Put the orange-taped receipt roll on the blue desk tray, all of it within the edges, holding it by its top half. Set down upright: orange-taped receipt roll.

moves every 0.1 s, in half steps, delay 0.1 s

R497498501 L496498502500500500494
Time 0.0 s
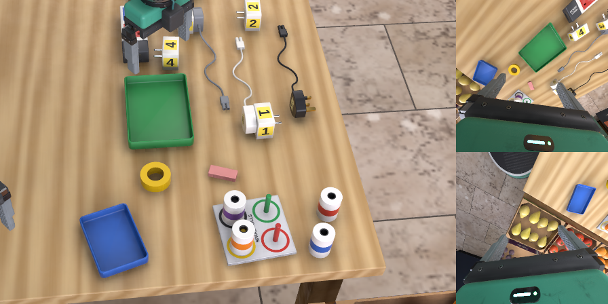C552 R426728376500600500569500573110e348683326 L483735484500600501567500574110e438682566

L502498492e511512493
L509502480498500499500e520506482
L517506471498500499493e521472473
L527508453496502495500e520414454
L534508437494502494493e526396432
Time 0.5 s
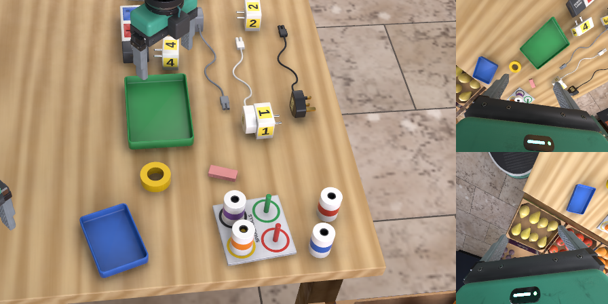C552 R426728376500600500569500573110e348683326 L486736480500600500567500574097e440681563

L542510423492504493500
L548514412491504492493
L553516408490504490500
L556518408488506489494
R496498500 L555520409486506488500
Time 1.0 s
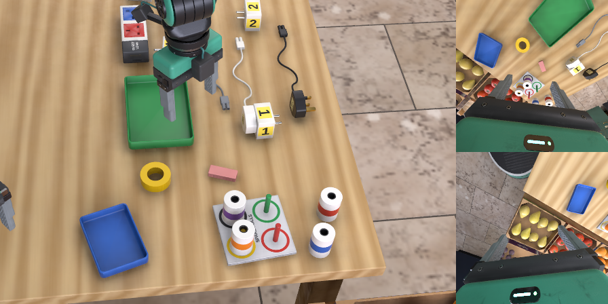C552 R426728376500600500569500573110e348683326 L499741458507600494570500571077e449661542

L556524408486506488493
R496498500 L552530410486506488500
L554536411486504488500
L549542420488504489500
L544550428488504489500
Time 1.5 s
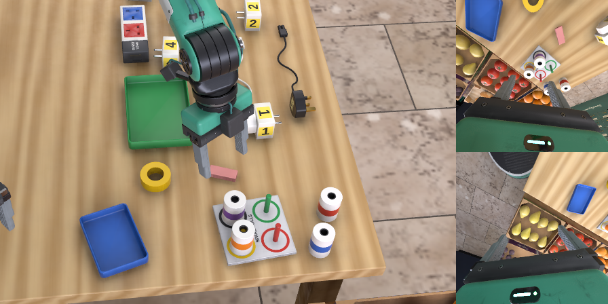C552 R426728376500600500569500573110e348683326 L514750434516597482574500567070e459660519

L533556443487504490500
L522554462491504492500
L515546479493504492500
L507536488
L500522496498500496500
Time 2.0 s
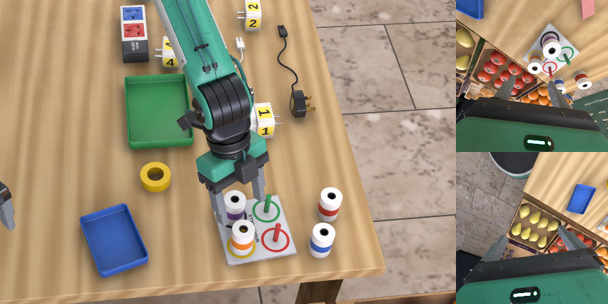C552 R426728376500600500569500573110e348683326 L522764422521594475577500564070e464668506

L498508499
hold
hold
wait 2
L495494501
hold
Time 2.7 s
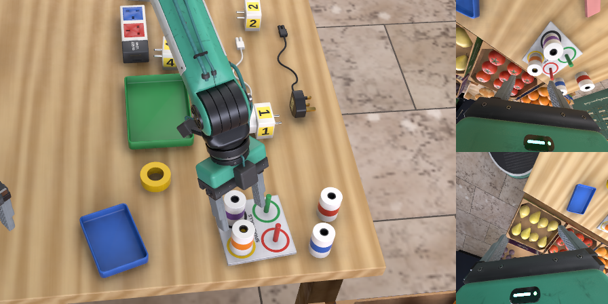C552 R426728376500600500569500573110e348683326 L522767422522594474576500564070e465669505

hold
hold
L502524501
L505548503
L503562502e512532472
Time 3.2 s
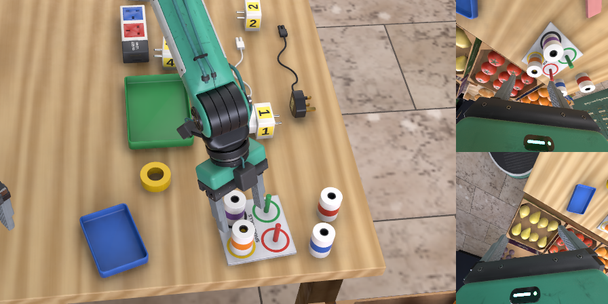C552 R426728376500600500569500573110e348683326 L522770422522594474576500564070e465670505

L503556499e507514456
L497548501e503500446
L497530498e500494452
L497514501e500498468
Le501504487
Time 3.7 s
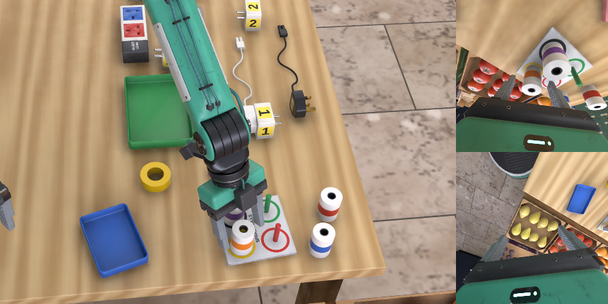C552 R426728376500600500569500573110e348683326 L523783422522594474577500564070e466672495

L497498501
L496498500500500500460
hold
hold
hold
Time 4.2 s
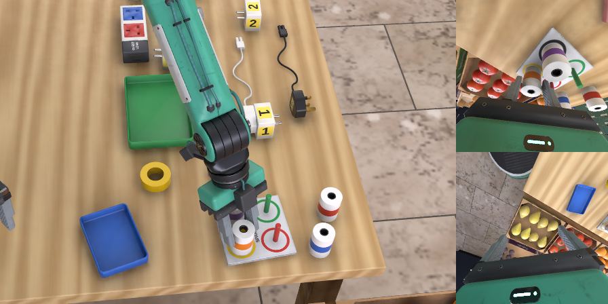C552 R426728376500600500569500573110e348683326 L523783422522594474577500564039e466671494

L497496501
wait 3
L497470501
L497440501
L496412500
L490406501e484456520
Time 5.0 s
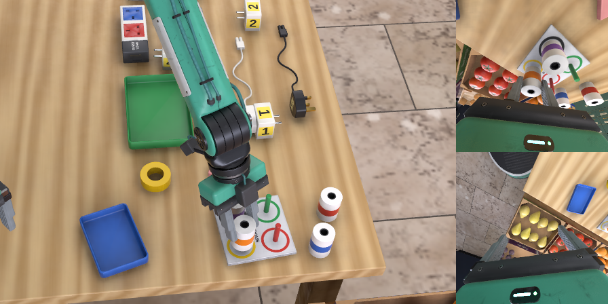C552 R426728376499600500569500573110e348683326 L523777422522594474577500564038e465668496

L468422500e481452517
L440452500e479450509
L417482500e482460508
L402504501e491482516
L396518500e500504521
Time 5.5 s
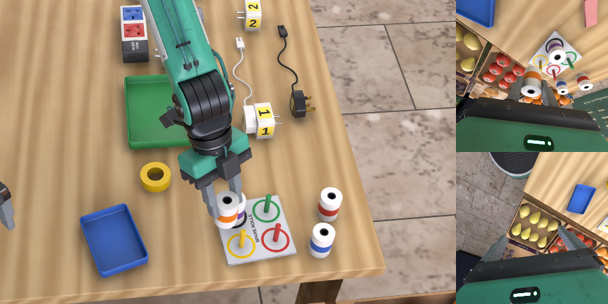C552 R426728376500600500569500573110e348683326 L512762423523594474576500565038e460654501

L396520500e502506517
L397518498e504510514
L394518499e501502498
L398520501e504510498
L406518499e511522502
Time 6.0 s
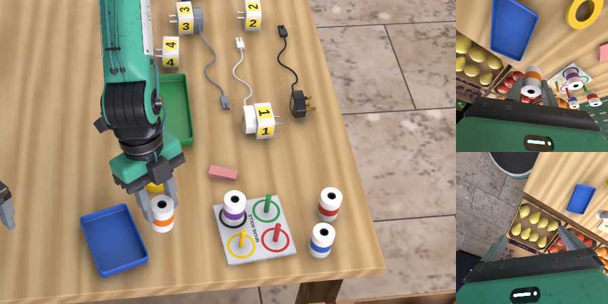C552 R426728376500600500569500573110e348683326 L485767422523594474576500565038e459654505

L419524500
L435528501
L456532500
L475528499
L488516500
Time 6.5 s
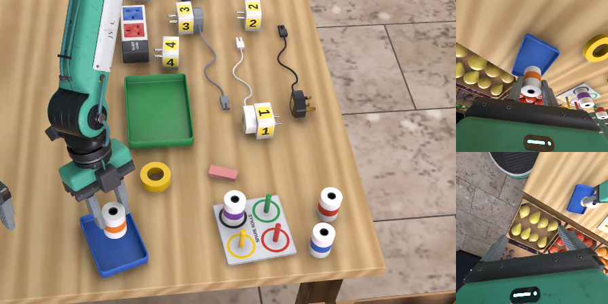C552 R426728376500600500569500573110e348683326 L467775422522594474576500565038e461658504

hold
hold
hold
L497512501
L497526501
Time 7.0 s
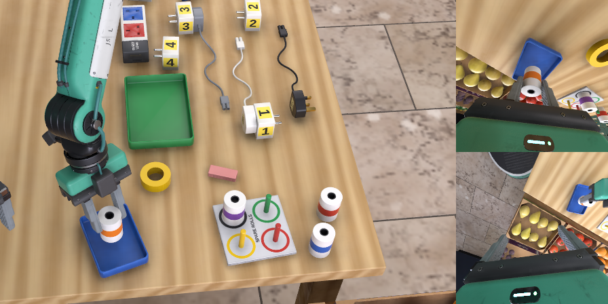C552 R426728376500600500569500573110e348683326 L466777422522594474576500564038e462660503

L497530501
L498524499
L496516500
L496508500
L497502501
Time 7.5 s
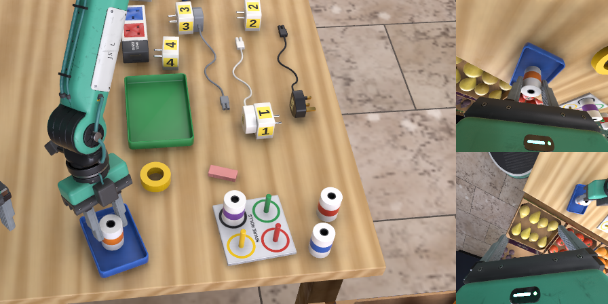C552 R426728376500600500569500573110e348683326 L466784422522594474576500564038e464665501

hold
hold
L498500499500500500524
hold
hold
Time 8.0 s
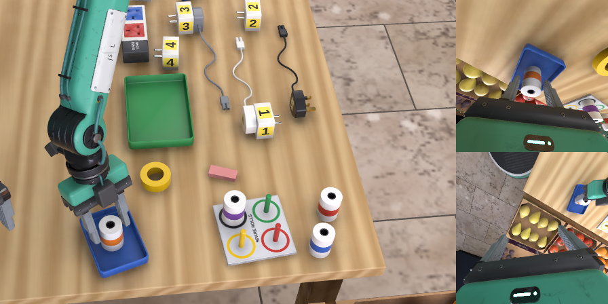C552 R426728376500600500569500573110e348683326 L466785422522594473576500564061e464666501

hold
L497492501500500500523
L497472501
L497448501500500500526
L497422501
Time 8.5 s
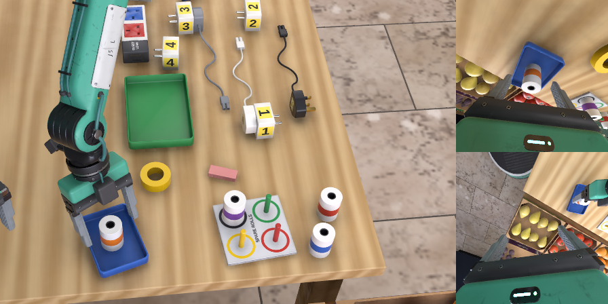C552 R426728376500600500569500573110e348683326 L466781422522594473577500564096e464664501

L495404501
L496400500
L497408501
L497430501
L497456501
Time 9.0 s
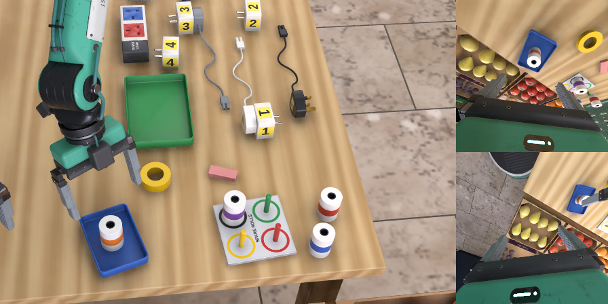C552 R426728376500600500569500573110e348683326 L465757422522594473576501565109e456649510

L498478499
hold
hold
hold
hold
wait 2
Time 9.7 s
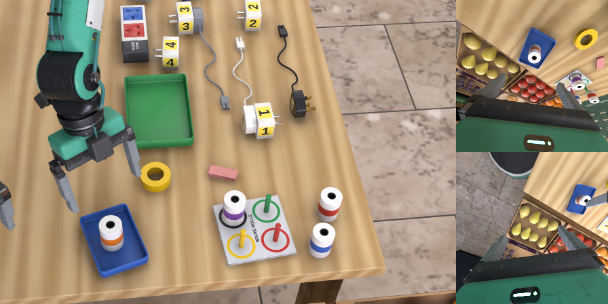C552 R426728376500600500569500573110e348683326 L466753422522594473576501565109e454646512

hold
L497496501
hold
hold
hold
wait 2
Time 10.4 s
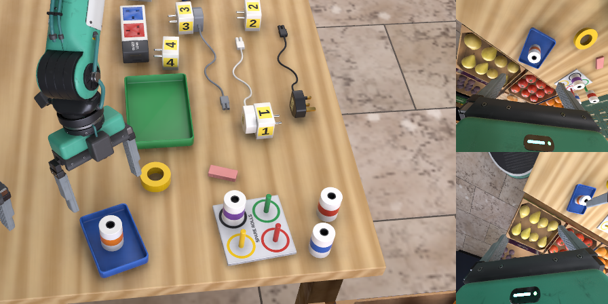C552 R426728376500600500569500573110e348683326 L466753422522594473576501565109e454646512

hold
hold
hold
hold
hold
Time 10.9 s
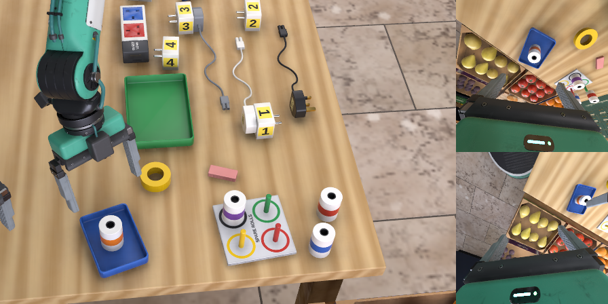C552 R426728376500600500569500573110e348683326 L466753422522594473576501565109e454646512

done
